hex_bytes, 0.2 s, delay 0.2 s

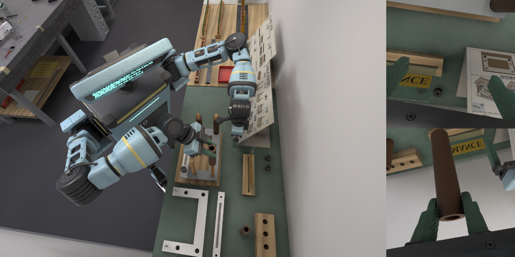R 7 703 330, 64 77 -8, 13 0 99, 31. L 127 872 486, 0 100 0, 22 0 98, 110. Base. Camera 1084, -8 85 52, 100 9 0

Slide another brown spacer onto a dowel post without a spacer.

81A7FF825800800800FEF800800800800800800009800800800
